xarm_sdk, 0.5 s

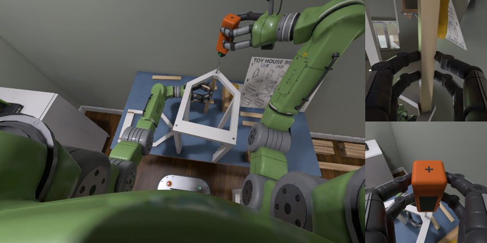R 566 -78 523, 50 75 -43, 85 -53 5, 34, tips 19 -22 144, 18 28 147, -18 27 146, -18 -23 143. L 570 -70 212, 15 -99 0, 99 15 1, 15, tips 18 17 146, 18 -14 144, -18 -14 144, -18 17 146. Base. Camera 92 8 813, 44 6 -90, 13 -99 0
right.set_servo_cartesian([565.7, -78.1, 522.9, 173.4, -64.1, 63.8])
right.set_gripper_position(232)
right.move_thumb(19.1, -22.0, 143.6)
right.move_index(18.4, 28.4, 147.2)
right.move_middle(-18.4, 27.2, 146.2)
right.move_ring(-18.4, -23.3, 143.0)
left.set_servo_cartesian([569.9, -69.9, 211.8, 118.5, 89.4, 37.2])
left.set_gripper_position(103)
left.move_thumb(18.2, 17.0, 145.6)
left.move_index(18.4, -14.4, 144.3)
left.move_middle(-18.4, -14.3, 144.0)
left.move_ring(-18.4, 16.8, 146.4)
base.move(0.0, 0.0, 0.0)

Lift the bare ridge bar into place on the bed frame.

right.set_servo_cartesian([570.1, -78.6, 508.7, 175.5, -63.4, 60.8])
right.set_gripper_position(130)
right.move_thumb(18.5, 13.7, 123.9)
right.move_index(18.4, -28.3, 108.2)
right.move_middle(-18.4, -27.6, 109.3)
right.move_ring(-18.4, 25.1, 113.5)
left.set_servo_cartesian([570.4, -70.1, 210.1, 110.4, 88.9, 30.7])
left.set_gripper_position(1)
left.move_thumb(19.2, -22.1, 117.6)
left.move_index(17.4, 33.6, 107.4)
left.move_middle(-19.4, 31.8, 110.9)
left.move_ring(-19.4, -35.1, 101.4)
base.move(0.0, 0.1, 0.0)
